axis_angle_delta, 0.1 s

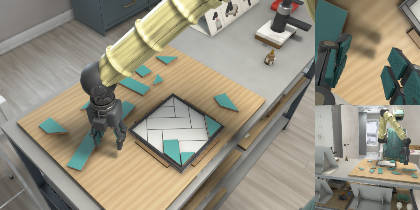R 697 105 944, -1 0 -100, -86 -51 1, 56. Base. Camera 244 398 1675, 45 -49 -74, -72 -69 2

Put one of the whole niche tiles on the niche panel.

position: 3.7 3.8 -1.1; rotation: 0.01 -0.11 -0.99 4.5
base: 0.0 0.0 0.0
